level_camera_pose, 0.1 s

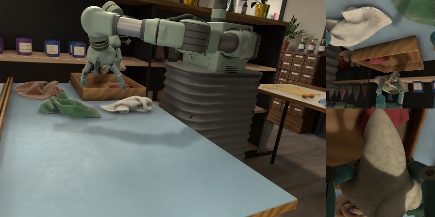R -234 170 1196, 1 100 0, 7 0 -100, 35, tips 0 -27 147, 22 12 147, -20 12 146. L -195 168 913, 0 77 64, -87 32 -38, 142, tips 0 82 147, 71 -41 147, -71 -41 147. Base. Camera 320, 3 28 96, 99 -10 0
R441543549501600500507500400035t500500500i500500500m500500500 L451542478500577564413532462142t500500500i500500500m500500500 B500500500

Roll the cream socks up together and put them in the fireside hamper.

R442542549501600500507500400033t500501500i499500500m501499500 B499497498
